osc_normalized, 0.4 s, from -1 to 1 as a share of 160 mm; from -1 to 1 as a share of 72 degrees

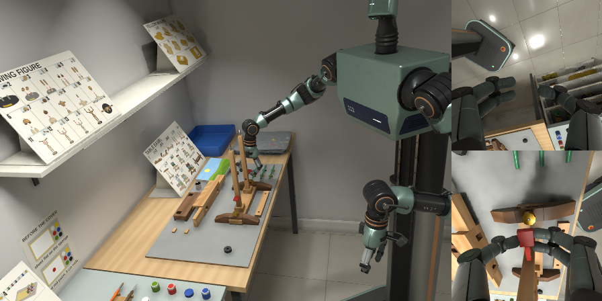R 384 -542 104, 17 4 -98, -78 61 -11, 16, tips 0 -18 129, 12 16 130, -12 16 130. L 306 279 178, 7 -4 -100, 83 55 3, 32, tips 0 25 130, 12 -24 131, -12 -24 131. Base. Camera 843 981 992, -21 -88 -42, -94 30 -15

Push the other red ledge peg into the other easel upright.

[0.008, 0.015, 0.003, 0.000, 0.000, 0.000, 1.00, 0.000, 0.000, 0.000, 0.000, 0.000, 0.000, 0.000, 0.000, 0.000, 0.000, 0.000, 0.000, 0.000, 0.000, 0.000, 0.50, 0.000, 0.000, 0.000, 0.000, 0.000, 0.000, 0.000, 0.000, 0.000, 0.000, 0.000, 0.000]
